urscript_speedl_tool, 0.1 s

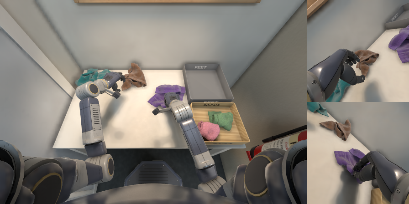R 81 630 376, -3 98 19, -12 -19 97, 5, tips 15 35 125, 21 54 126, 4 57 126, -13 49 123, -27 49 110. L -187 557 461, 12 94 32, -32 34 -88, 50, tips 15 -14 124, 21 -79 126, 4 -80 125, -13 -80 122, -28 -82 109. Base. Head 0 58. Camera 1508, 0 85 53, 100 0 0

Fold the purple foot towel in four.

speedl(in_tool([-0.017, -0.094, -0.022, -0.04, 0.01, -0.03]), a=5) # right
rq_move(255) # right
set_thumb([0.000, 0.000, 0.000]) # right
set_index([0.000, 0.000, 0.000]) # right
set_middle([0.000, 0.000, 0.000]) # right
set_ring([0.000, 0.000, 0.000]) # right
set_little([0.000, 0.000, 0.000]) # right
speedl(in_tool([0.000, 0.000, 0.000, 0.00, 0.00, 0.00]), a=5) # left
rq_move(122) # left
set_thumb([0.000, 0.000, 0.000]) # left
set_index([0.000, 0.000, 0.000]) # left
set_middle([0.000, 0.000, 0.000]) # left
set_ring([0.000, 0.000, 0.000]) # left
set_little([0.000, 0.000, 0.000]) # left
set_base([0.000, 0.000, 0.00])
set_head([0.00, 0.00])
